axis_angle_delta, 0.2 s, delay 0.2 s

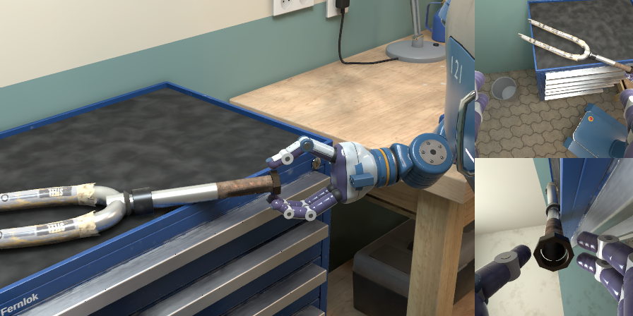R 364 -238 986, 97 23 -3, -5 8 -100, 44, tips 0 -31 145, 12 30 146, -12 30 147. L 571 194 1417, 35 -58 -74, -83 -56 4, 126, tips 0 75 145, 12 -74 147, -12 -74 147. Camera 400 717 1474, 2 -91 -42, -100 -2 -2

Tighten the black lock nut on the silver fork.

right position: 0.0 0.0 0.0; rotation: -0.97 -0.24 0.03 51.7; thumb: 0.0 0.0 0.0; index: 0.0 0.0 0.0; middle: 0.0 0.0 0.0
left position: 0.0 0.0 0.0
